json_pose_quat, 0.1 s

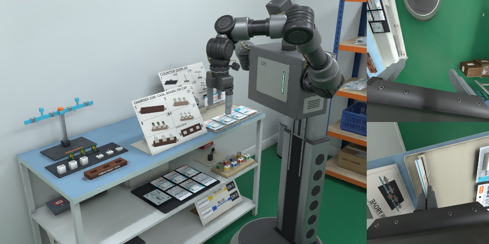R -105 -816 867, 1 -1 -100, -30 95 -1, 1. L 545 204 1232, 0 0 -100, 0 100 0, 110. Base. Camera 1253 1312 1703, -42 -83 -38, -89 46 -2
{"right": {"position": [-0.105, -0.816, 0.867], "rotation": [0.004, -0.154, 0.988, -0.005], "gripper": 0.001}, "left": {"position": [0.545, 0.204, 1.232], "rotation": [0.000, 0.000, -1.000, 0.000], "gripper": 0.110}, "base": [0.000, 0.000, 0.000]}

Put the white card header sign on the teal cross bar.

{"right": {"position": [-0.091, -0.808, 0.900], "rotation": [0.004, -0.150, 0.989, -0.004], "gripper": 0.000}}
